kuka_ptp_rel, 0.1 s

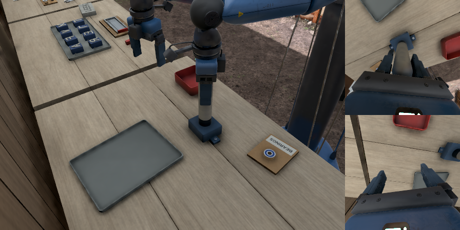R joints 23 21 90 0 -111 -23, 518 -398 169, 0 0 -100, 0 100 0, 94. L joints -40 45 44 1 -88 165, 540 -167 141, -1 -1 -100, -81 -59 1, 48. Torso joints 818. Base. Camera 1015 163 591, -53 -52 -67, -65 76 -7

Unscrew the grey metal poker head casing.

L: PTP_REL {A1 -0.02, A2 0.10, A3 -0.19, A4 -0.02, A5 -0.02, A6 -11.49}
